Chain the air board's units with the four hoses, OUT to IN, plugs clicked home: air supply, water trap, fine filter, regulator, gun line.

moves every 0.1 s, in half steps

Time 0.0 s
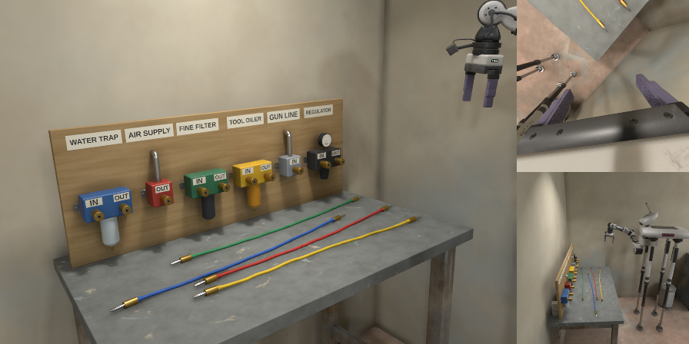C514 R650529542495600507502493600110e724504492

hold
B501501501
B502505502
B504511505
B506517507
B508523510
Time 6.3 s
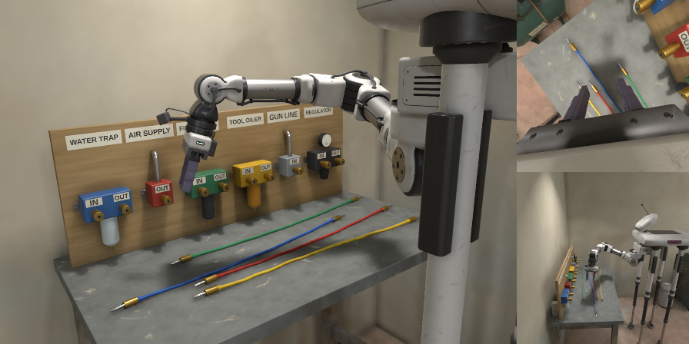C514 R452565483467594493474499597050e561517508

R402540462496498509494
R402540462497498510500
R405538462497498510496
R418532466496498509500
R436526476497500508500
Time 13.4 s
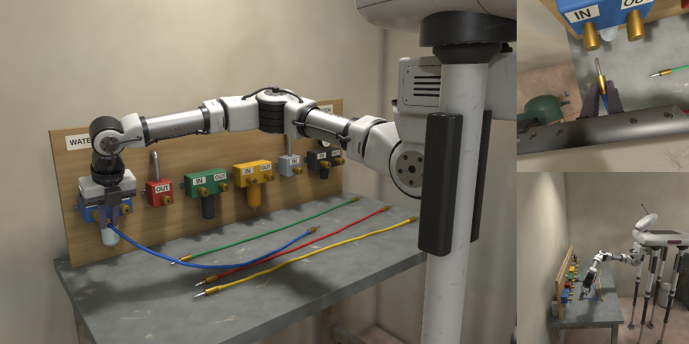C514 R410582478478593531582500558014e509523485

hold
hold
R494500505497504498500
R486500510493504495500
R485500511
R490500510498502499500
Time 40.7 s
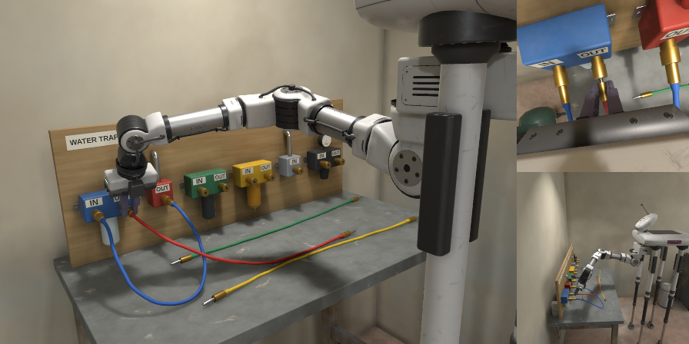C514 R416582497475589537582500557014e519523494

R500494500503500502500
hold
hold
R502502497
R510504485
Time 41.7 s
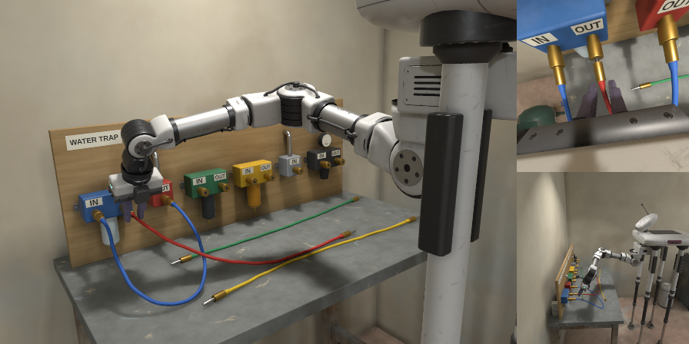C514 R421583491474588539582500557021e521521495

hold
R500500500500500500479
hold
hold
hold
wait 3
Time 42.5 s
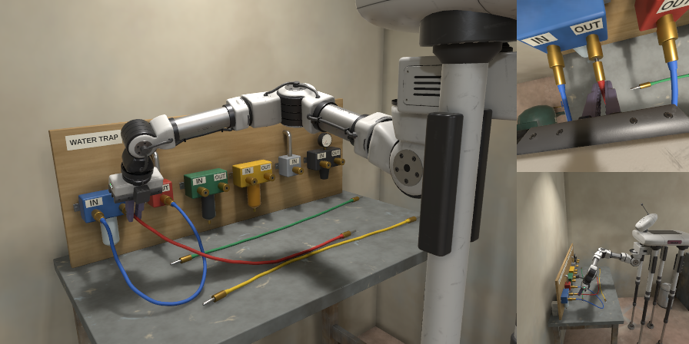C514 R421583491474588539582500557009e522521495

R498500503
R494500508
R492500511
R488500516
R485502521
R483502524
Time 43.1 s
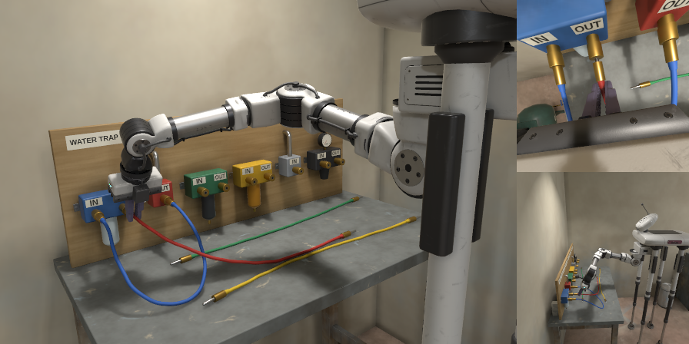C514 R421583491475589537582499557009e521522494

R479502529
R478504534
R476504537
R475504539
R476504537
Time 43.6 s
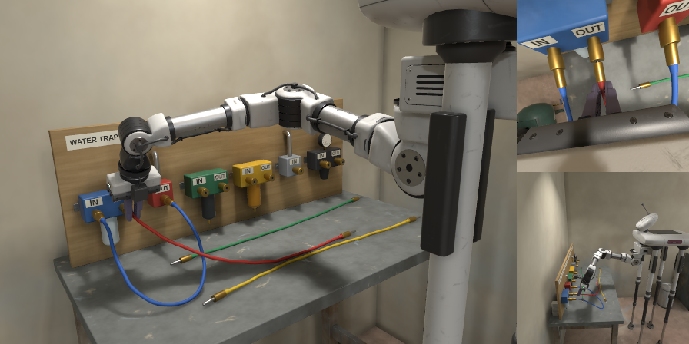C514 R420583492476590536582499557009e520522494

hold
hold
hold
R487502522
R492502514
R497502508
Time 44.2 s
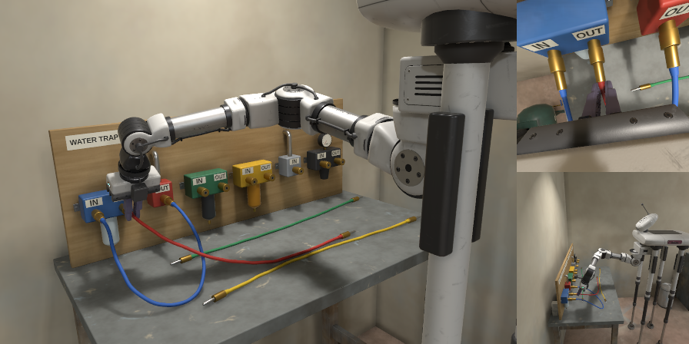C514 R420583492475590537582499557009e520522494

R502500501
R502500501
hold
hold
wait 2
R503498500
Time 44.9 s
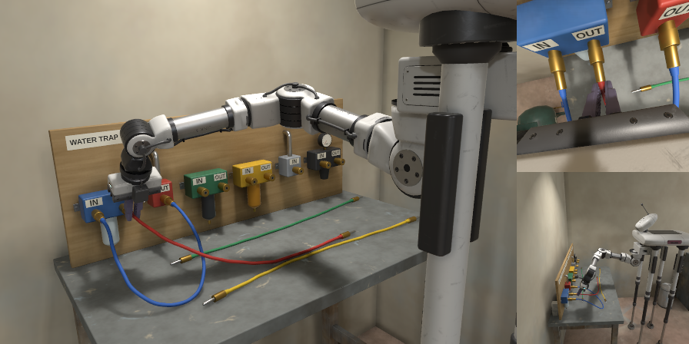C514 R420583492473588539582500557009e521522495

hold
hold
hold
R501498498500500500525
hold
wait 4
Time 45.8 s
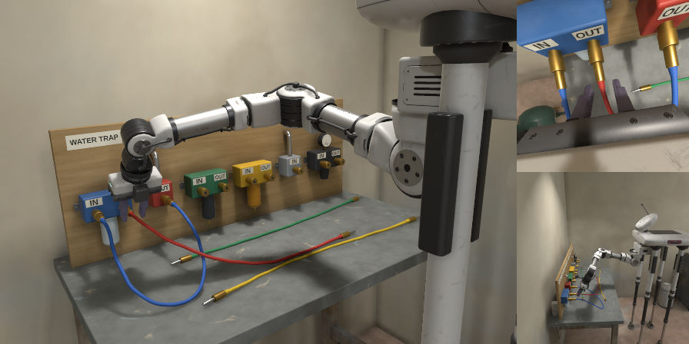C514 R420583492473588539582500557034e521521495

hold
hold
hold
R516474482
R536452467498504499500
R569452475498514499500
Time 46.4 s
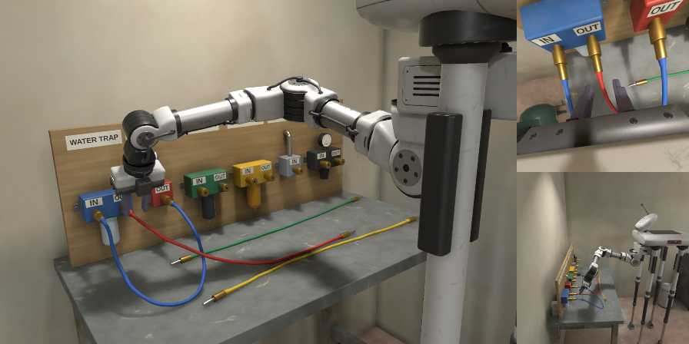C514 R424577488474589539583500556034e523518495

R593476500498526499500
R609504523497534498500
R610518534497536498500
R613526541497538498500
R612526543497538498500
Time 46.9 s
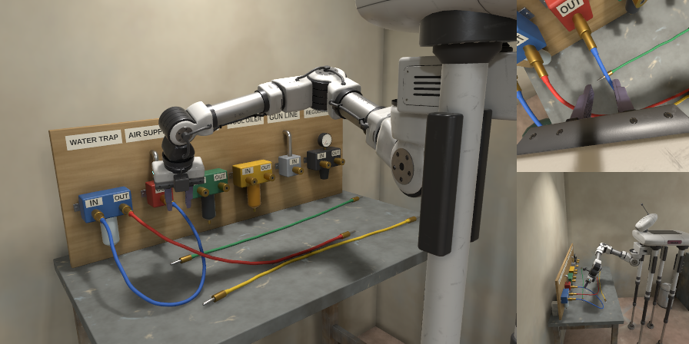C514 R451579495487589543596500529034e540513502

R612526543497538498500
R611526540497538498500
R610526539497538498500
R610526539496538499500
R610526539497538500500
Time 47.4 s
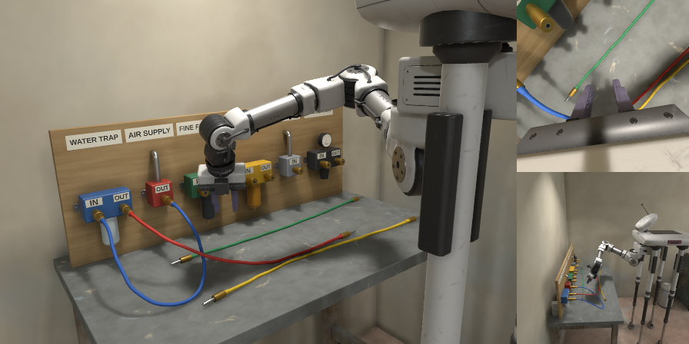C514 R479585505501591542600500497034e560513507

R610526539497538500500
R608524538497536498500
R608526538496536499500
R608526538497538500500
R608526538497538500500
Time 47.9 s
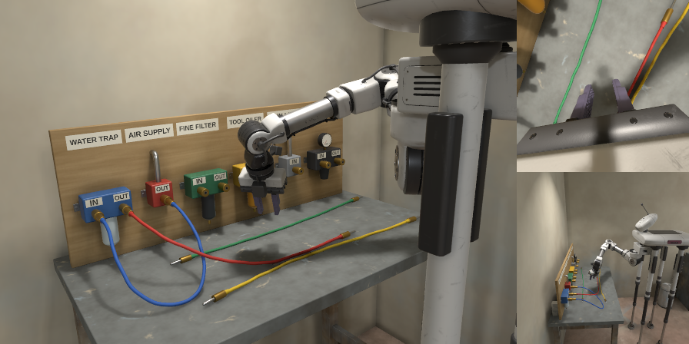C514 R504591513512592538595501468034e582514507

R608524538497538500500
R608526538497538500497
R608526538497538500500
R607526537497536500497
R607524537497536500500
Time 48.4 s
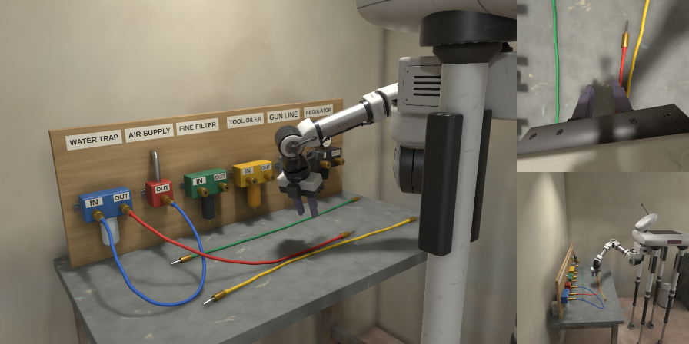C514 R534598523523593529578500437031e603516502

R604524537499536502500
R590520532499532502500
R571518524500524500500
R540510513500514500500
hold
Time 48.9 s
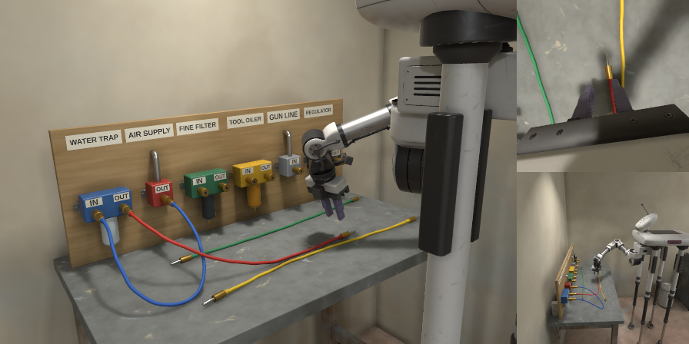C514 R551603530528593523563500422031e617518496

hold
hold
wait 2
R499500502
hold
hold
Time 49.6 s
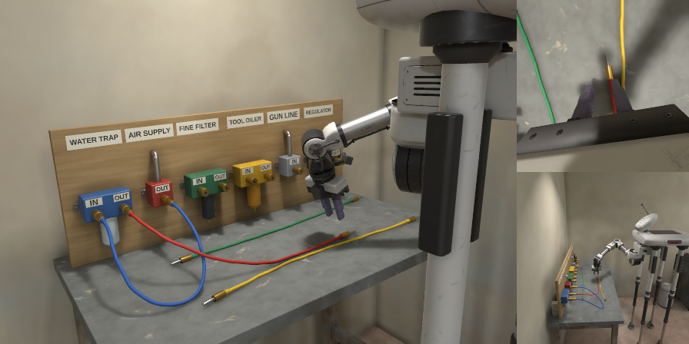C514 R551603530528593523563500422031e617518496

hold
R512528496498504499492
R523556492498510499500
R526568494498510499500
R523558499500506500500
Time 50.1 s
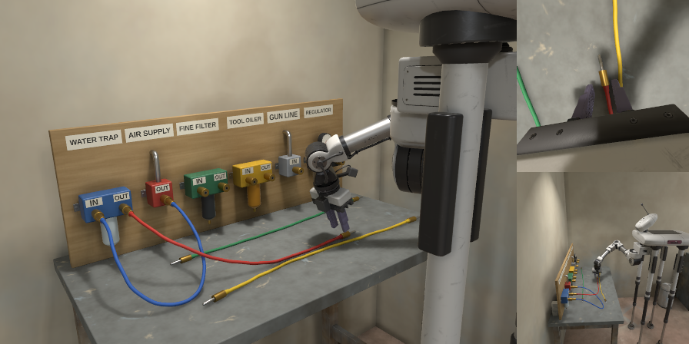C514 R555613529530593520559499419027e618522497

R518546503
R512534504
R505518503
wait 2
R502502501500500500477
hold
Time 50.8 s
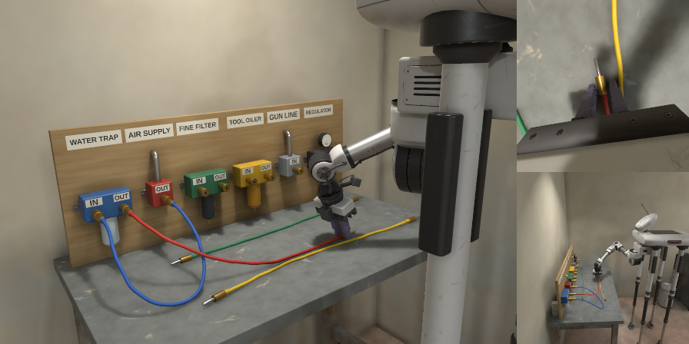C514 R557618529529593521558500419023e619526497

hold
hold
hold
hold
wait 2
R493472495498492499500
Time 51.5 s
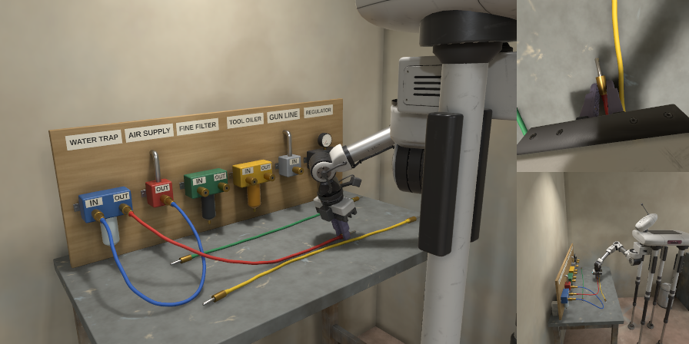C514 R557618529529593521559500419014e619526497

R485442490500482500500
R469424485500472500500
R456428483500464500500
R442440485500460500500
R434454490500460500500
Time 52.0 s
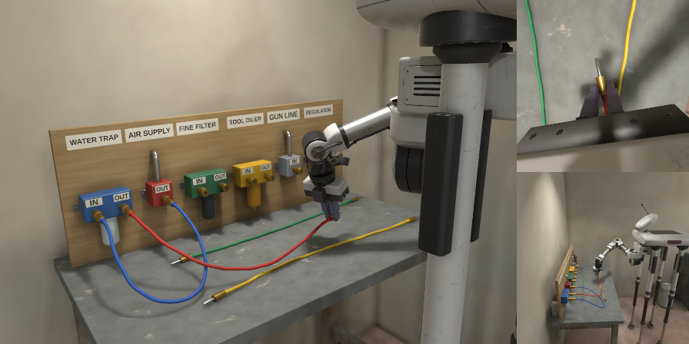C514 R547602526523593528579500438014e617516495

R428468488500462500500
R424478490499460502500
R424482490499460502500
R424482490500460500500
R422482489500460500500
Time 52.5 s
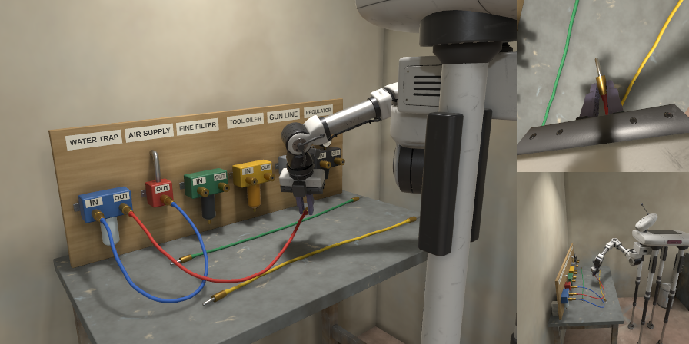C514 R528596523512593534595499468014e607514500

R422482489499460502500
R422480489499460502500
R422480489499460502500
R422482489500460500500
R422482489502462501500
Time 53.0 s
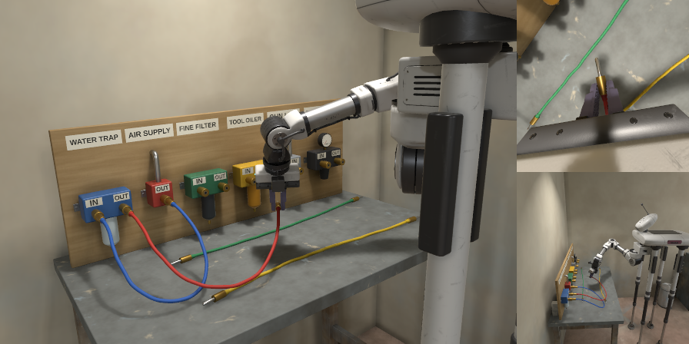C514 R508591521500594535600499503014e596514504

R423482487500460503500
R423482487499460502500
R423482487499460502500
R422482486500460500500
R423482487500460500500
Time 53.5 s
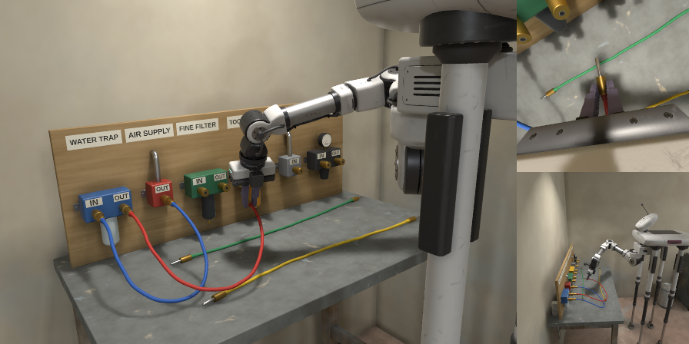C514 R489587517488594533593499537014e585515507

R422482489500462500500
R422482499499466502500
R423484512499472502500
R435488522500482500500
R450494526502492501500
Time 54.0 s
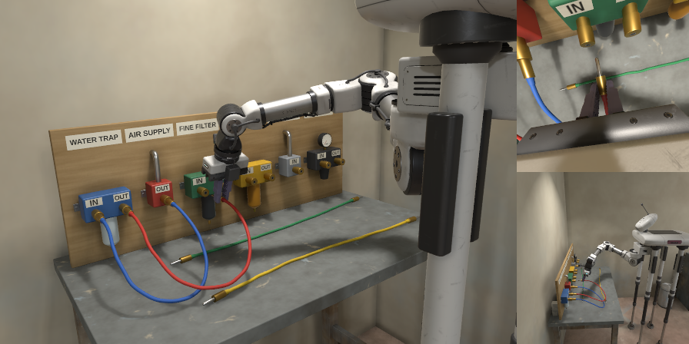C514 R472583519480594529582500557014e572517509

R473496520
hold
hold
R501500498
hold
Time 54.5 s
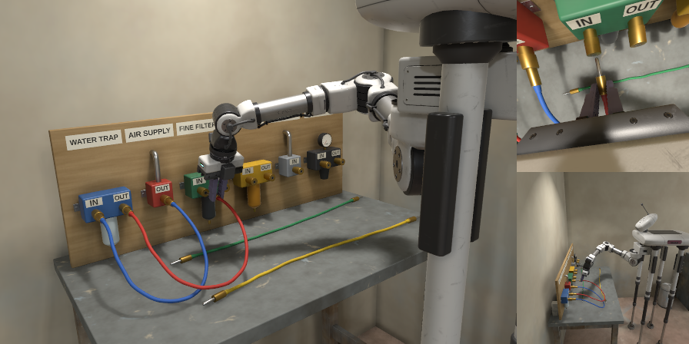C514 R468583521479593529581500558014e569517509

hold
hold
R497498500
R494496501498502499500
R493496503
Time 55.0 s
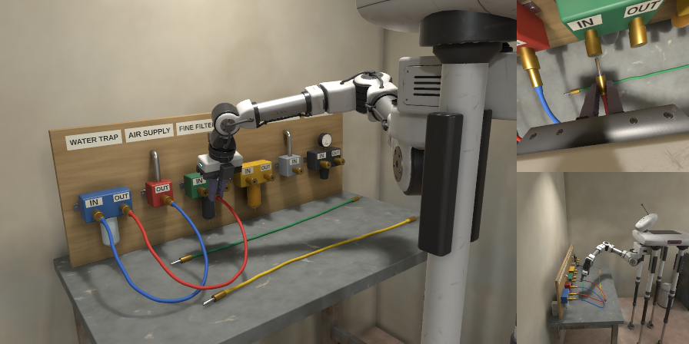C514 R468582521480594529582500557014e569517509

R494498505
R494500508
R491500513
R487500518
R485500521
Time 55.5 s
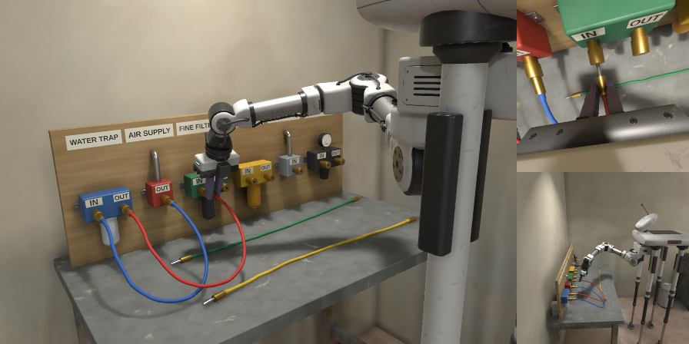C514 R465582524480594528582500557014e567518509

R485500521
R483502524
R484502523
R484502526
R482504529
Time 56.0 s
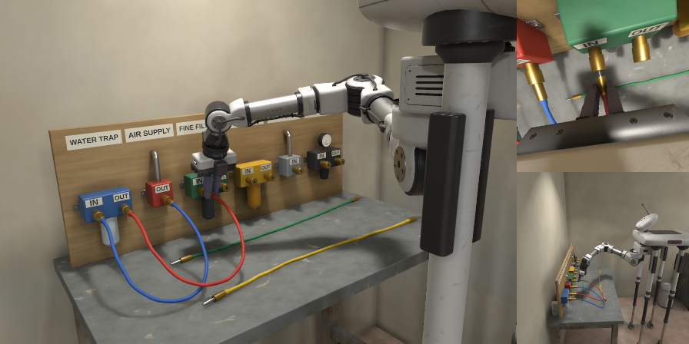C514 R464582526482595527582499557014e564519509

R480504532
R478504531
R479504529
R483504524
hold
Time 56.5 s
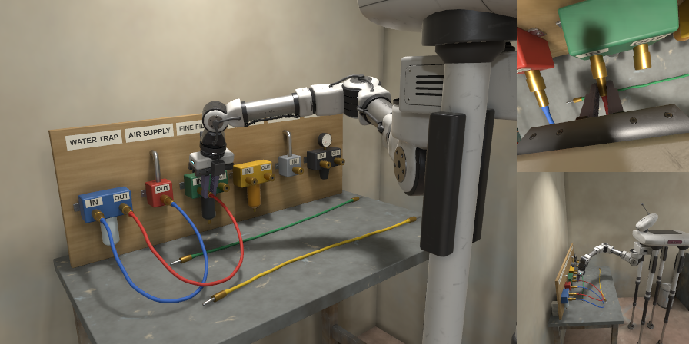C514 R463582528483595526582499557014e562520509

hold
R490502517
R493502510
R497500505
R500500500
hold
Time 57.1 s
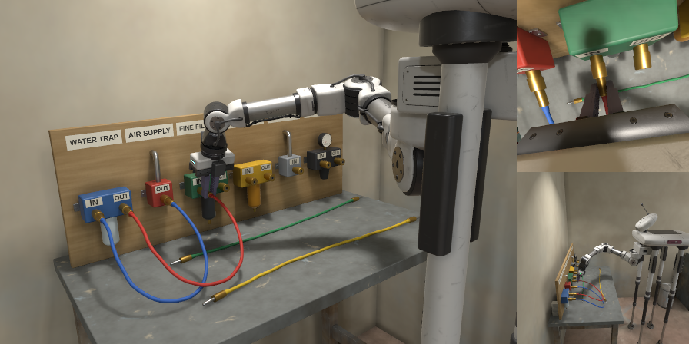C514 R463583528481594528582500557014e563519509

R500500500
hold
R501500498503500502500
hold
hold
R501500498502498501500
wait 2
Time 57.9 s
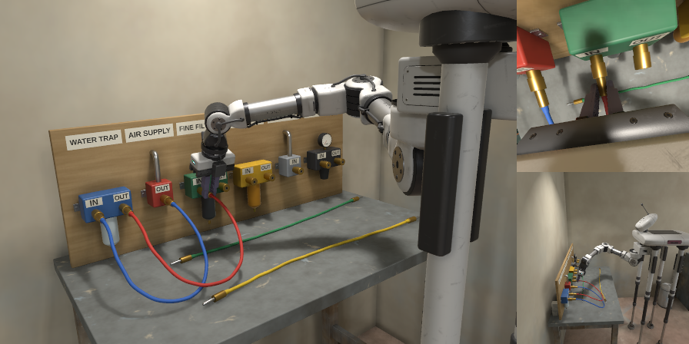C514 R463583528480594529582500557014e564519509

R501500498500500500520
hold
hold
hold
hold
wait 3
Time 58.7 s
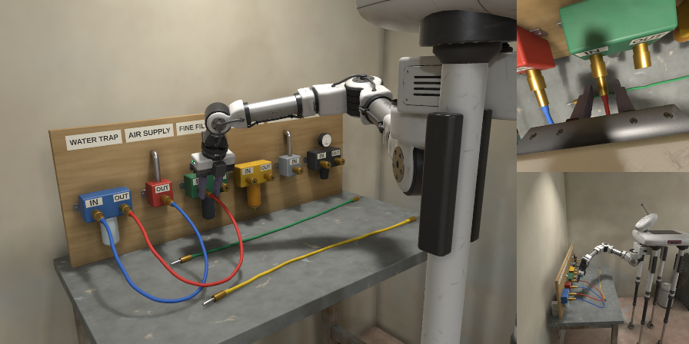C514 R463583528480594529582500557034e564519509

R515470486
R535446476500502500500
R565450495502510501500
R587480525503520502503
R598508552503526502500
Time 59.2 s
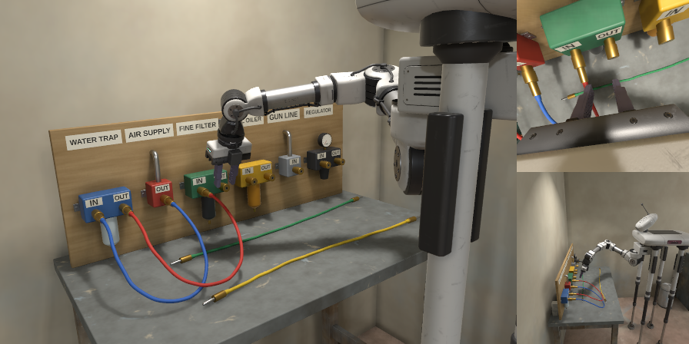C514 R477575529482593532587500549034e575513508

R598524562503526502500
R597530567504526501500
R597530567504526501500
R597530567504528501500
R597530567504528501500
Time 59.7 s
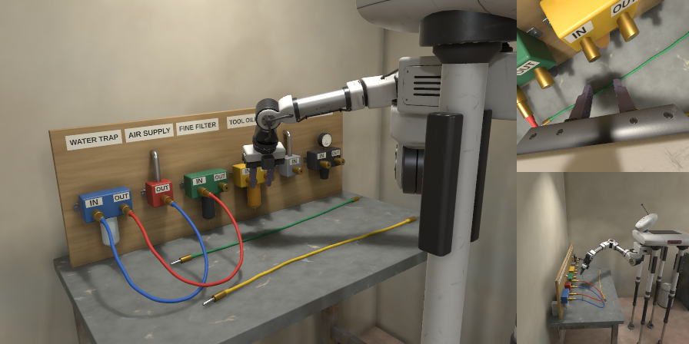C514 R501582545489591539596500528037e593515505

R596530566504526501500
R596530566504526501503
R596530566506526499500
R598530565506528499504
R598530565506526499500
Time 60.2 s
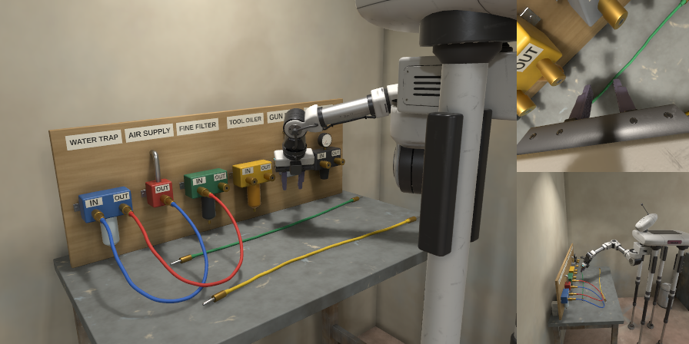C514 R526590562498590544600499505041e606518502

R598530565504526501505
R597528567506526499500
R598530565506528499500
R597530564506526499500
R598530565506526499500
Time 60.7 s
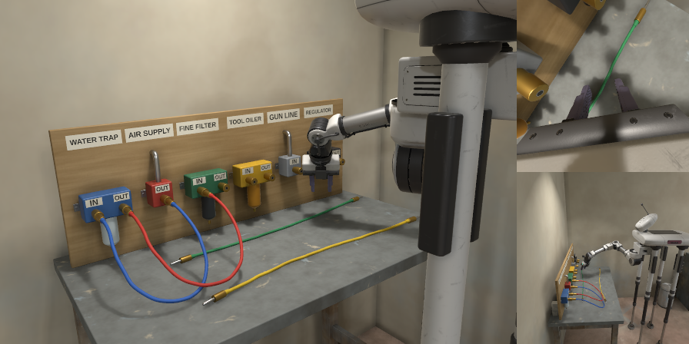C514 R550597578509588547598500482042e615523499

R597528564506526499500
R597528564507528497503
R597528564507526497500
R594528562505526496500
R584524555504522498500
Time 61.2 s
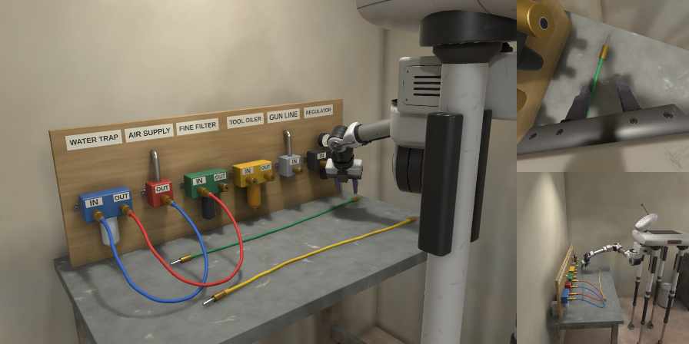C514 R575604594522585547592499460045e617530499

R563520542504518498500
R537512524
hold
hold
hold
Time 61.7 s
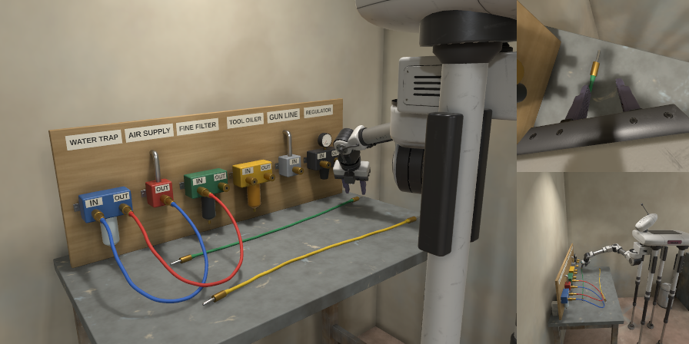C514 R581606598525585547589499455045e616533499

R498518523
R498536548
R499548553
R501544543502500501500
R506534529
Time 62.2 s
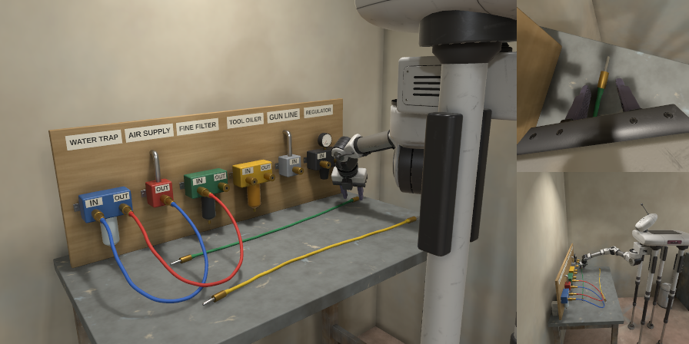C514 R581614607524585547589499455045e609540504

R506526519
R505516511
hold
hold
R502504501501500498460
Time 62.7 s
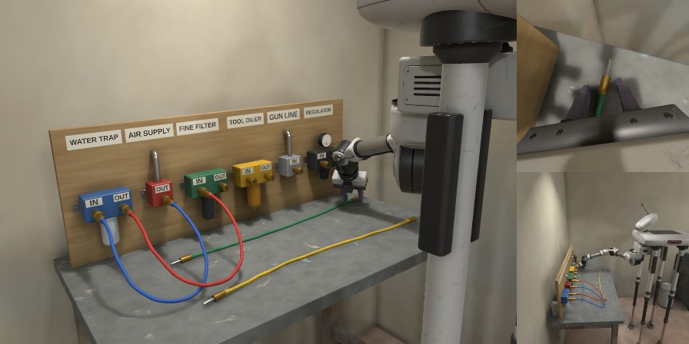C514 R582617610524585548589500455045e607543505

R502504501501500498460
R503504500500502500460
R503504500498502499460
hold
hold
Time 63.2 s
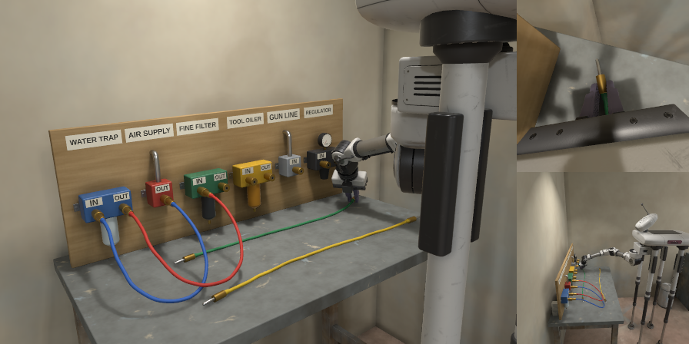C514 R582617610525584548589500454014e607543505

hold
hold
R509484480500496500500
R518464461500492500500
R524444449500490500500
R521440446499488502500
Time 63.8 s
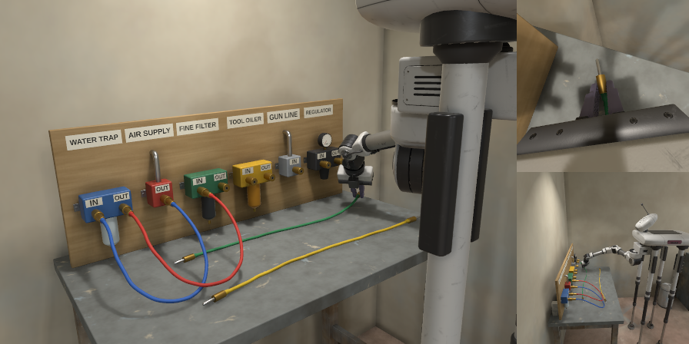C514 R585610602522584549591500459014e615537500

R522436449499484502500
R522428455499480502500
R524414463499474502500
R522406469499468502500
R521402478500462500500
